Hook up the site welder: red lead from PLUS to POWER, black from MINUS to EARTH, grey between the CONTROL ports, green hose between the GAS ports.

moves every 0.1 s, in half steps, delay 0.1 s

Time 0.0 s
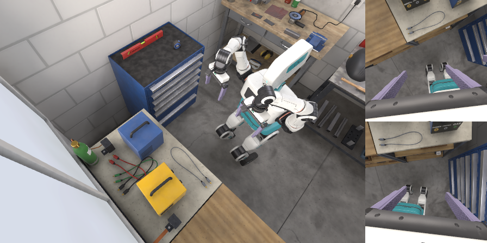C561 R554730437500600499451500587128e588692497 L590722375500600500451500587128e656691380

hold
B503500497
B512500490
B525500480
B537499470
B546498462
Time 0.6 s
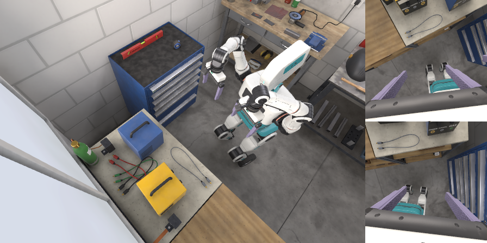C561 R547730438499600499455500589128e585692497 L581722375499600500455500589128e649691378

R497502501 B554498455
L497500503 B560497450
R497500501 B563497448
B564497447
B562497448
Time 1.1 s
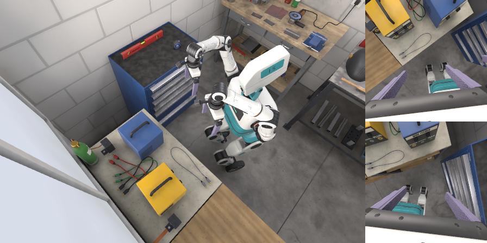C561 R512730448500600499474501597128e560692498 L532722379500600500474500596128e597691368

B558497451
B551498457
B543498464
B533499472
L504498499 B521500482
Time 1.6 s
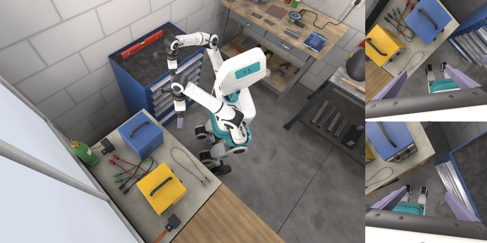C561 R489730459500600499488501599128e545692501 L499722388500600500488500599128e565691368

R503500497 L505498498 B509500492
B502500502
B501500511
B502500520
B504500528
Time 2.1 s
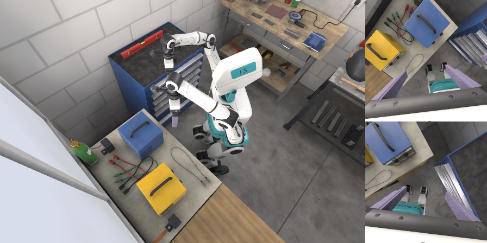C561 R485730458500600499487501599128e540692501 L496722387500600500487500599128e559691367

B505500536
R501498498 L501500498 B506500544
B506500552
R499500497 B507501559
L501500498 B508501564
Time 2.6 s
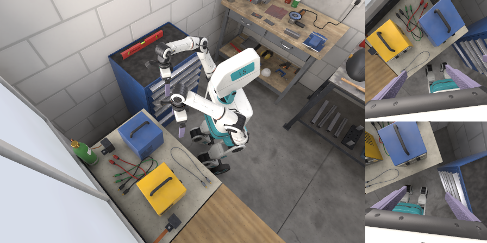C561 R481730440500600499472501596128e529692492 L502722372500600500472500596128e566691362

B508500569
B509500573
R502500501 L502500501 B509501577
B509501579
B509501580
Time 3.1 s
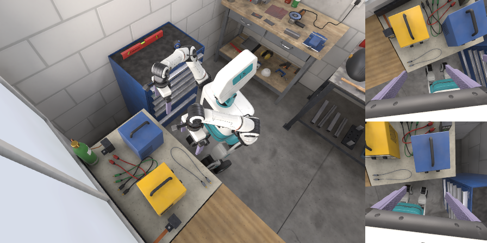C561 R480730404500600500444500583128e510692467 L522722345500600500444500583128e587691356

B510501581
B510501580
B509500578
B509500576
B508501573
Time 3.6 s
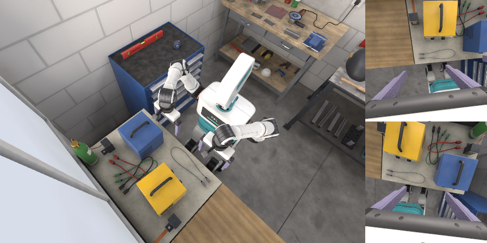C561 R489730373500600500424500565128e501692444 L545722328499600500424499564128e603691356

B508501568
B507500563
B507500557
B506500550
B505500542
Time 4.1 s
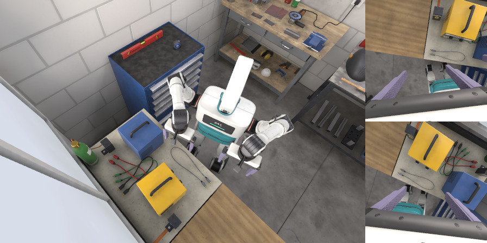C561 R505730347500600500410500543128e498692416 L571722318499600500409500542128e622691361

B504500534
R497500501 L497500501 B503500526
R497500501 B502500518
L497500501 B501500509
hold
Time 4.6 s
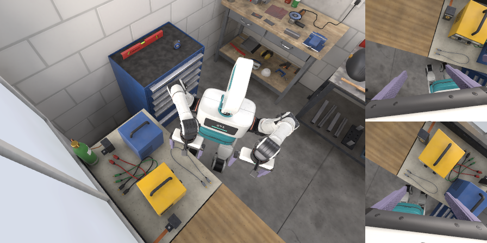C561 R512730340500600500406500534128e499692408 L580722317500600500406500534128e627691363

hold
hold
R500500500
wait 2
R480512501497508501487e478502507
R457526501495518502473e455508518
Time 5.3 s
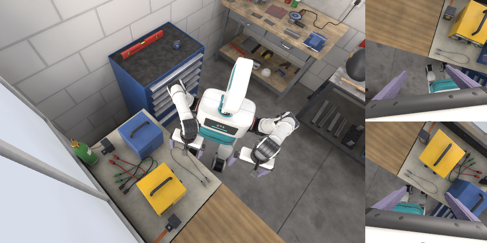C561 R510731340500600499407500537128e497692409 L580722317500600500406500534128e627691363

R429540502493528502500e432516522
R410550502492536504460e415528524
R399556502492540505500e407540522
R395558502491542507479e410548520
R393558502490544509500e424548521
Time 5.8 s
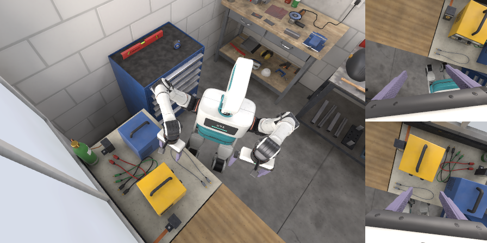C561 R489743340495600493422500562077e480698414 L580722317500600500406500534128e627691363

R392558504492544510486e437544522
R394558504492542510500e446542519
R394560504494542511487e452544515
R394560506496542511500
R394558506496542511487e463542508
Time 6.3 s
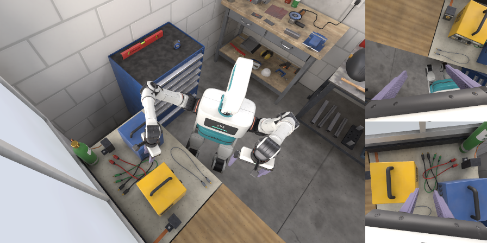C561 R460760341483598491454500589048e462711419 L580722317500600500406500534128e627691363

R394558506496542511500
R393560508496544511497
R396562511498544512500e476540496
R399564515500544513500e474548489
R401566515500546513500e478546484
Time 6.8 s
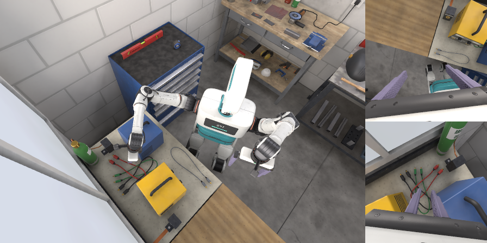C561 R430776344471596498494500600032e454722420 L580722317500600500406500534128e627691363

R402566518500546511500e482544479
R402568518500546511500e489542473
R404570518502544511500e492546463
R413570517502542511500e496546458
R424572515503536510500
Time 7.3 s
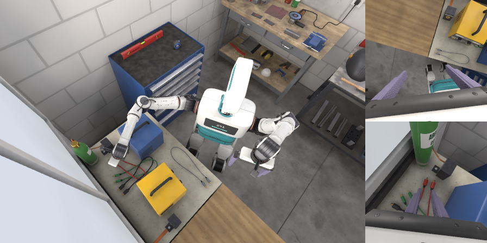C561 R401798350464592517541499591032e449737410 L580722317500600500406500534128e627691363

R450562509502524507500
R476548502501512504500
R492526499
hold
hold
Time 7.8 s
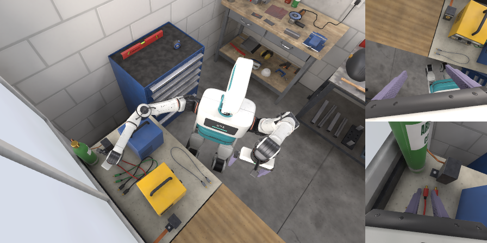C561 R394808352464590522552500586032e450743405 L580722317500600500406500534128e627691363

hold
hold
R497518501
R497536503
R499550504500498500500
R499552502
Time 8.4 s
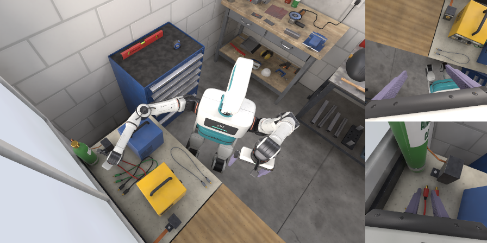C561 R394812352463590522551500586032e449745405 L580722317500600500406500534128e627691363

R499544502
R500532500
R500518500
hold
hold
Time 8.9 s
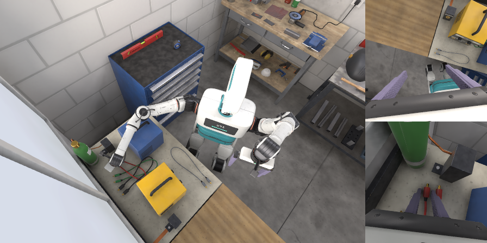C561 R393822352463590522551500586032e448749405 L580722317500600500406500534128e627691363

R500500500500500500468
hold
hold
hold
hold
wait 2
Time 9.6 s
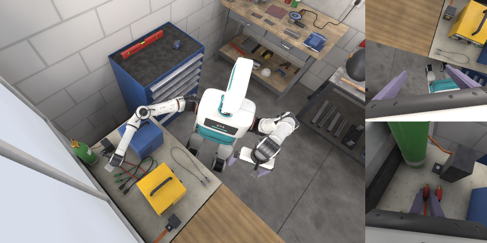C561 R393822352463590522551500586019e448749405 L580722317500600500406500534128e627691363

hold
R503472497500498500500
R505440493501492503500
R512408485504482508500
R516388478507472515500
R522376470508464520500
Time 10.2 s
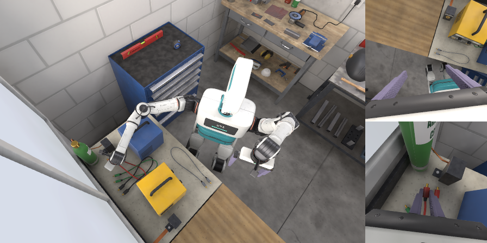C561 R396804349455587518539501592019e449741408 L580722317500600500406500534128e627691363

R525372466509458522500
R526372463507458522500
R527372461504458523500
R527370461502456524500
R527370461500456523500
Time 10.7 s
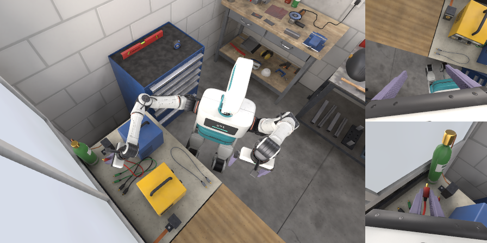C561 R403769339433574499498500600019e452728414 L580722317500600500406500534128e627691363

R528372459496458522500
R530370458494458521500e516462527
R533370457494456523500e516464527
R533370457492456523500
R533370457490456522500
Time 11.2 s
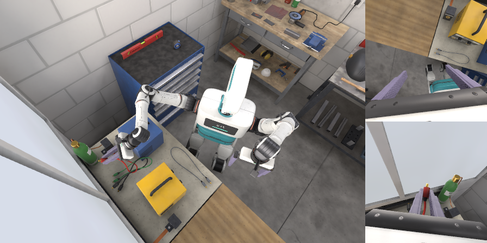C561 R411736328425559469462500592019e455720420 L580722317500600500406500534128e626691363

R535368457488456521500
R537368456485456518500
R538370459483458517500
R534372465486464516500
R527380472487470512500e522474491
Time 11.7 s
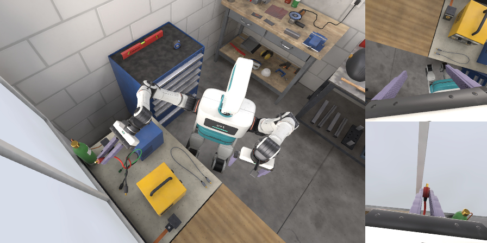C561 R421697316437539432427500568019e459714423 L580722317500600500406500534128e627691363

R518406481491482507500
R506436494
R503468499
R500490500500500500500
hold
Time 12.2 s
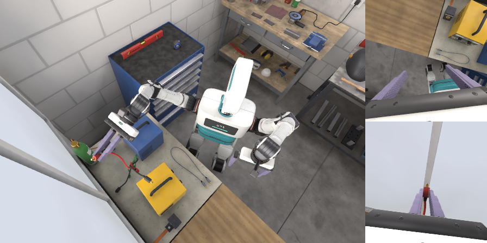C561 R423682314442534426421500562019e464709420 L580722317500600500406500534128e627691363

hold
hold
hold
hold
hold
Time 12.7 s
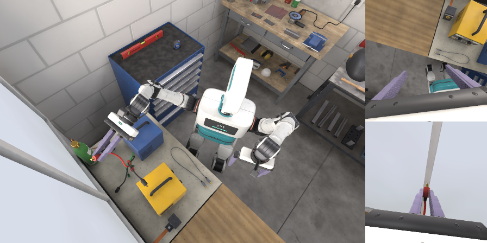C561 R423682314442534426421500562019e464709419 L580722317500600500406500534128e627691363

hold
hold
hold
hold
hold
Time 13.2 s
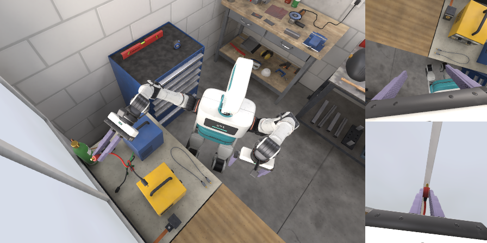C561 R423682314442534426421500562019e464709419 L580722317500600500406500534128e627691363

hold
hold
hold
hold
hold
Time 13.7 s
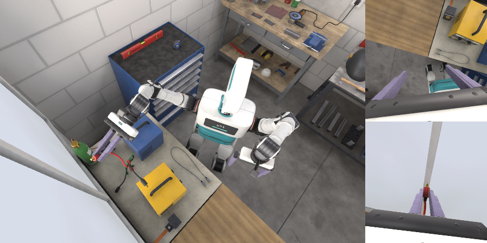C561 R423682314442534426421500562019e464709419 L580722317500600500406500534128e627691363

hold
hold
hold
hold
hold
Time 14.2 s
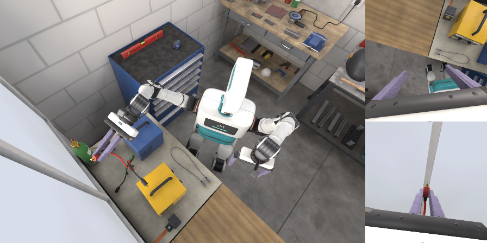C561 R423682314442534426421500562019e464709419 L580722317500600500406500534128e627691363

hold
L477506498501494509486
L450512497502486518473e507510479
L421520495505476527500e513516464
L396526492508470537460e519520458
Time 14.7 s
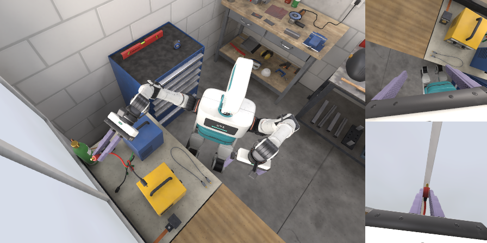C561 R423682314442534426421500562019e464709419 L572724316491600501404491527128e627692361

L384528492508466541460e525524454
L378526490507464545460e526526456
L376524489507464545500e523518472
L378522490507466545487e516508486
L378522490506466547500e509504493
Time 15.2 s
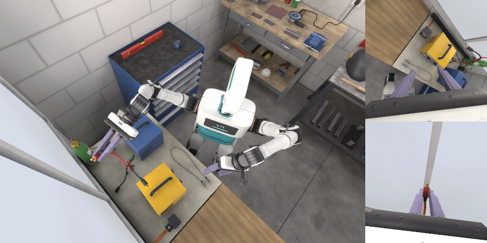C561 R423682313442534426421500562019e464709419 L540731314454589499411454494063e632698351

L388522487506466543500e502506494
L431514492505478527500e504514482
L475504497e512524468
R502498501 Le514530461
Le510534461
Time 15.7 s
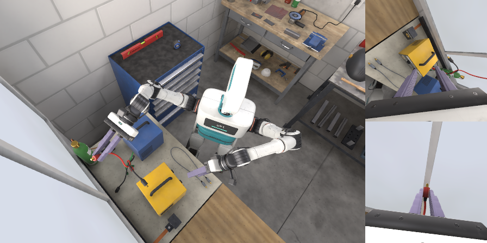C561 R423682314442534426421500562019e464709419 L521735312435575491428435476060e633701346

Le505536462
Le501538462
Le498540463
L500500500e493542466
Le491542467
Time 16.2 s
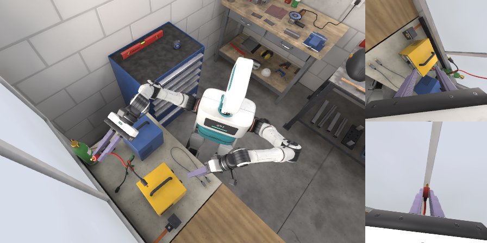C561 R423682314442534426421500562019e464709420 L521735312435575491428435476060e634711336

Le488542468
Le485544471
L497500501500500500486e480546474
L467506497500490511500e477546475
L421516490504476529500e478544477
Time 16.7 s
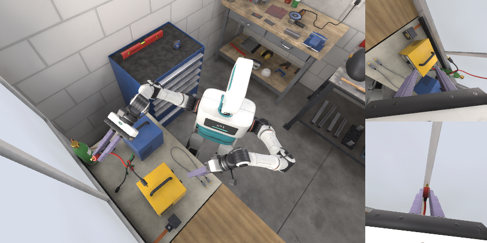C561 R423682314442534426421500562019e464709419 L520735312434574490429434475060e629722327

L390522486507466541500
L383522483507464545500
L389520483506464547500
L397516486508462550500
L407516487508468543500
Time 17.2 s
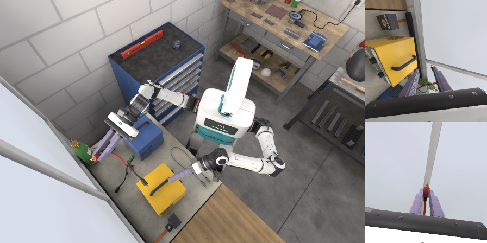C561 R423682314442534426421500562019e464709419 L489741307416543467476416452046e618732324

L413516488505476534500
L425518484501484520500
L438518484
L461514486
L484506492499500502500
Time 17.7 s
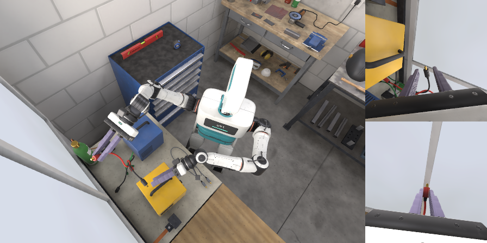C561 R423682314442534426421500562019e464709419 L471745304415530458495415448046e604737326

hold
hold
hold
hold
hold
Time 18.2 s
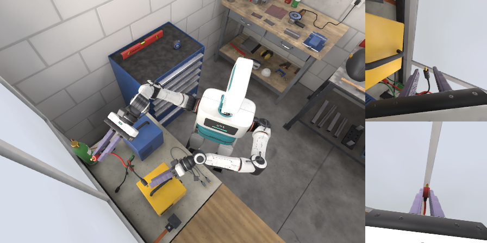C561 R423682314442534426421500562019e464709419 L470745303415530457496415448046e602738327

hold
hold
hold
L482498502503498503500
L464498504505498504500
